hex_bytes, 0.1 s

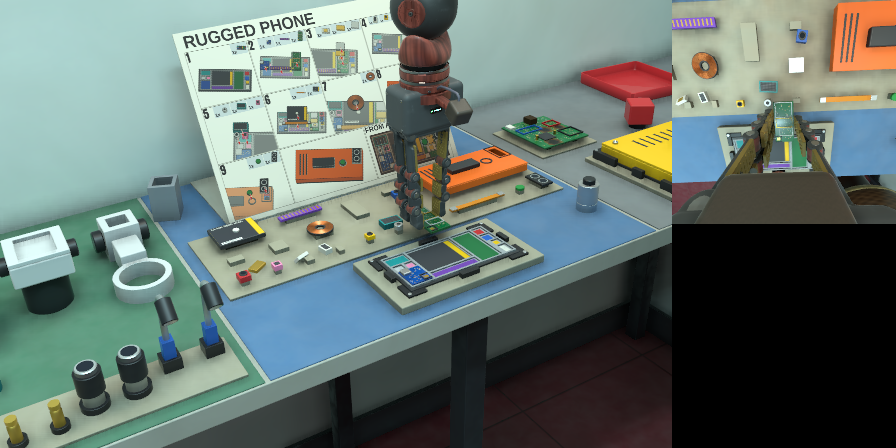R 95 496 933, 0 100 1, 88 -1 47, 32. Camera 545, -3 48 87, 100 6 0

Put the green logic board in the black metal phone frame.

7228547FF800800800C47
